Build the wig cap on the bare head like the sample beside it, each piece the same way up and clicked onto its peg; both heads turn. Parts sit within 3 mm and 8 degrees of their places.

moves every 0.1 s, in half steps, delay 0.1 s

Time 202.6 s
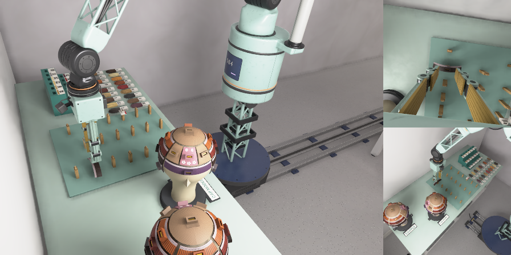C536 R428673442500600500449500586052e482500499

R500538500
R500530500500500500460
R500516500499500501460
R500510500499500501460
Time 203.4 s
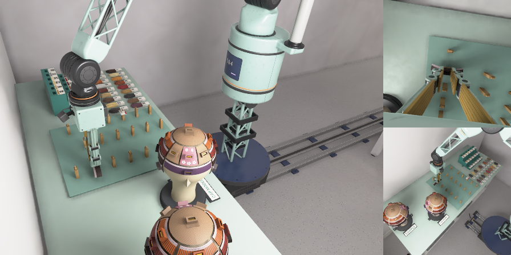C536 R428680442500600500449500586022e481505498

hold
hold
R500478500
R501454501499498501500
R507440504497492506500
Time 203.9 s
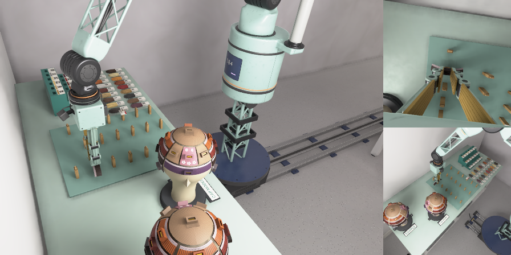C536 R428675442499600499449500586022e482501499

R514446509494484511500
R524454513491476517500
R532458519491472520500
R539464520490470518500
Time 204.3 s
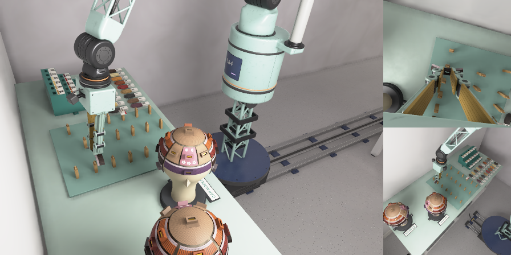C536 R433665445488599491436499577022e489485503

R544466522488470517500
R548464523487470515500
R552464525487470515500
R555466528486470514500
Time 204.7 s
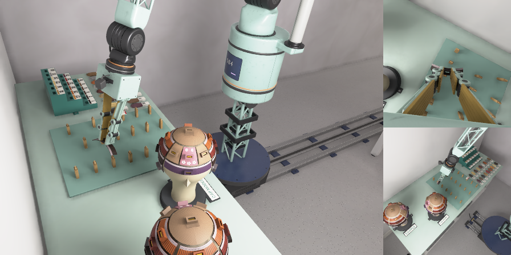C536 R443657450478595477420496560022e496471508

R559468529484470513500
R575472528483472511500
R573470524480470511500
R575470525477470508500
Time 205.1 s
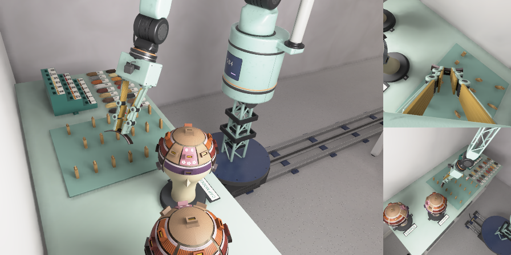C536 R456650456474588460410493542022e499462514

R576474524476470504500
R579476521473470504500
R578478519472470502500
R579480515469472500500
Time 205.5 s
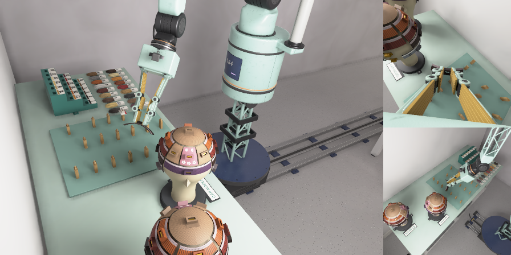C536 R473644461480578440403493524022e497460518

R579484510467474498500
R576490507465476498500
R574494501462476498500
R567498494460478497500
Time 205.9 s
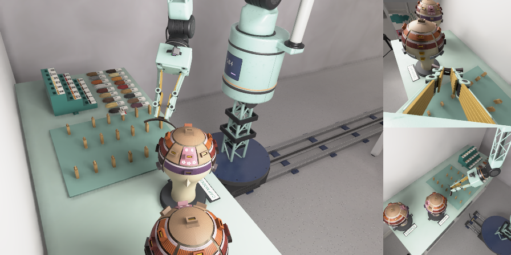C536 R490640463490562422401496510022e487470517

R562502487459480495500
R557506481458482494500
R548510478456486495500
R537512475456488498500
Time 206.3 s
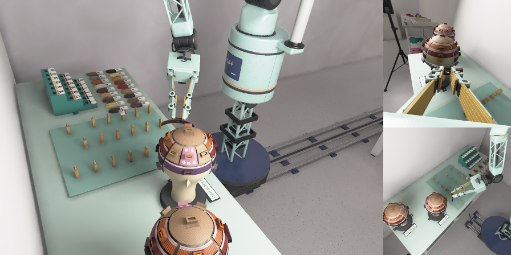C536 R503640459501540408400500499022e474494512

R530514474459490498500
R517514469470494498500
R506516466
R502510476494500500500
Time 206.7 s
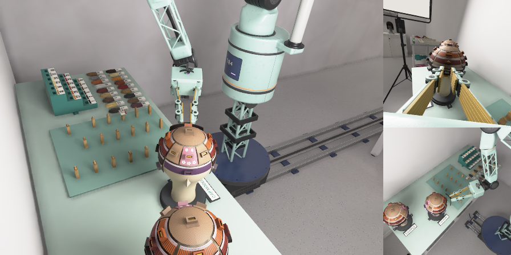C536 R507642453506520402400500494022e469516505

R499506493
hold
hold
hold
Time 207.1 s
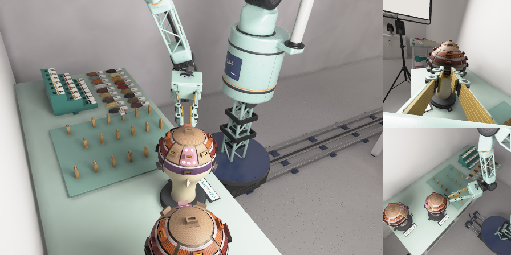C536 R507642452505520402400500495022e469517504

hold
hold
R499502499
hold
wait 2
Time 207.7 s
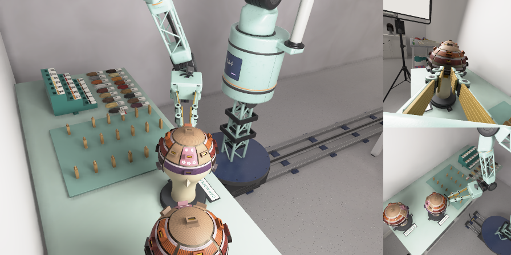C536 R507643452505520402400500495022e469517504

R502500493
R502502484499500501500
R502502479
R500504480
R502504479
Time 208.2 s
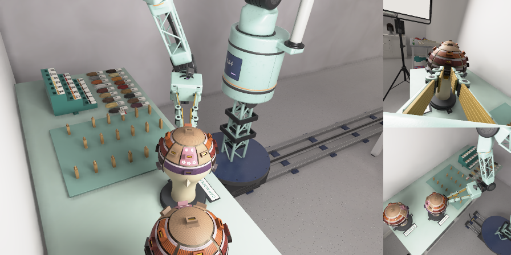C536 R507643448505519402400500495022e472517501

R502504479
R502504476
R500506469
R500508466
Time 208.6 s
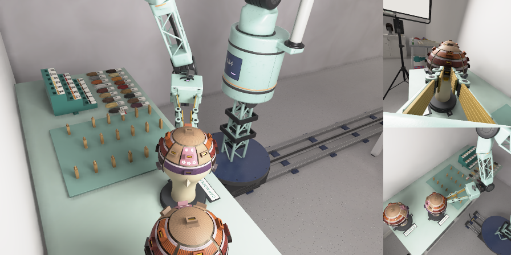C536 R507643446505519402400500495022e473517499

hold
hold
R499504487
R499500501
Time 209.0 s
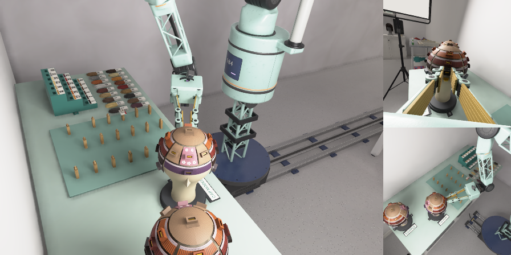C536 R507643446505519402400500495022e473517499

R500500503
hold
R501500501
hold
R500500503500500500516
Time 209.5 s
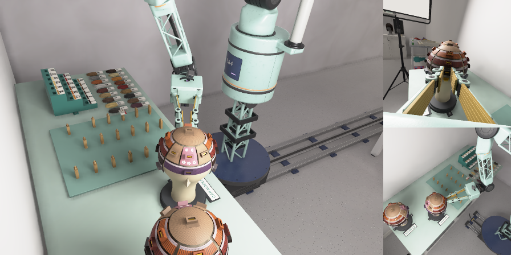C536 R507643446505519402400500495022e473517499

R500500500
hold
R500500497
hold
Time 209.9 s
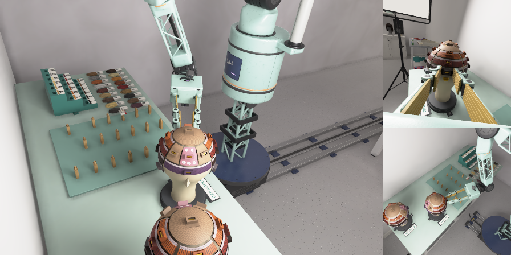C536 R507643446505519402400500495038e473517499

hold
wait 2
R498498516503500500500
R492498532507502499500
R478502541517508495500
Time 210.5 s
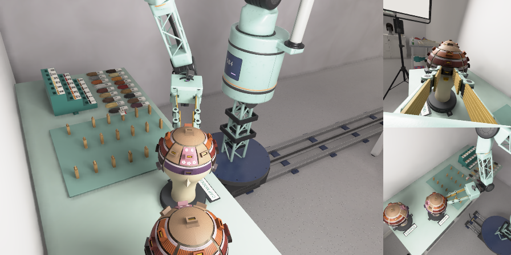C536 R507643448505520402400500495038e472515502

R467510541527512493514
R461514543534514492500
R455518549535516491500
R451520550535518491500
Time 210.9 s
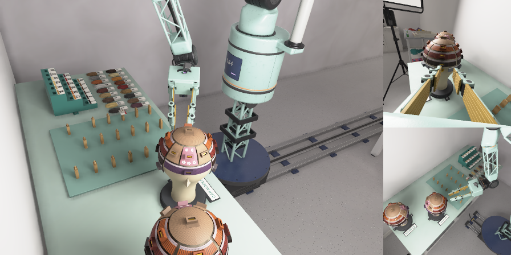C536 R500645457498538407400505504044e472501510

R448522553537518492500
R450522554537520492500
R448522556537520492500
R448522556537522492500
